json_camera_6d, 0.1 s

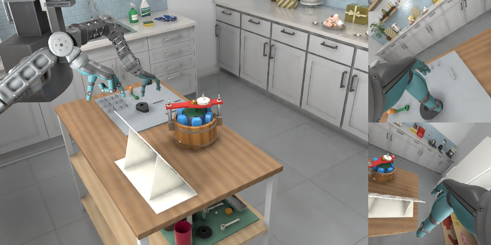R -262 -90 1239, 5 86 51, 99 -9 5, 72, tips 15 -12 123, 16 105 124, 7 44 75, -10 40 66. L -186 -174 2050, 5 86 51, -75 37 -55, 90, tips 15 6 124, 24 -99 125, 6 -99 125, -10 -40 66. Base. Camera 1035, -6 -86 -51
{"right": {"position": [-0.262, -0.090, 1.239], "rotation": [-0.093, -0.505, 0.858, 0.994, -0.094, 0.053], "gripper": 0.072, "thumb": [0.015, -0.012, 0.123], "index": [0.016, 0.105, 0.124], "middle": [0.007, 0.044, 0.075], "ring": [-0.010, 0.040, 0.066]}, "left": {"position": [-0.186, -0.174, 2.050], "rotation": [0.657, 0.359, -0.662, -0.752, 0.368, -0.547], "gripper": 0.090, "thumb": [0.015, 0.006, 0.124], "index": [0.024, -0.099, 0.125], "middle": [0.006, -0.099, 0.125], "ring": [-0.010, -0.040, 0.066]}, "base": [0.000, 0.000, 0.000]}

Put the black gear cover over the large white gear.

{"right": {"position": [-0.262, -0.090, 1.240], "rotation": [-0.093, -0.504, 0.858, 0.994, -0.093, 0.053], "gripper": 0.071, "thumb": [0.015, -0.012, 0.123], "index": [0.016, 0.105, 0.124], "middle": [0.007, 0.044, 0.074], "ring": [-0.010, 0.041, 0.065]}, "left": {"position": [-0.219, -0.165, 2.093], "rotation": [0.664, 0.356, -0.658, -0.746, 0.371, -0.553], "gripper": 0.090, "thumb": [0.015, 0.006, 0.125], "index": [0.024, -0.100, 0.125], "middle": [0.006, -0.099, 0.125], "ring": [-0.010, -0.040, 0.066]}, "base": [0.000, 0.000, 0.000]}
